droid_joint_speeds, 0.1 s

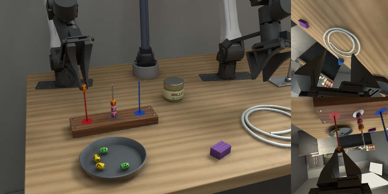R joints 15 -26 138 13 85 -5, 373 -202 932, 76 30 -57, -38 93 -2, 15. L joints -9 -25 131 42 85 35, 323 300 910, 54 -1 -84, -56 74 -37, 75. Camera 1150 -116 1277, -89 9 -45, 10 99 -1

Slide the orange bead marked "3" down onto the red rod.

[0.00, 0.04, 0.31, -0.37, 0.00, 0.02, 0.85, 0.00, 0.00, 0.00, 0.00, 0.00, 0.00, 0.00]
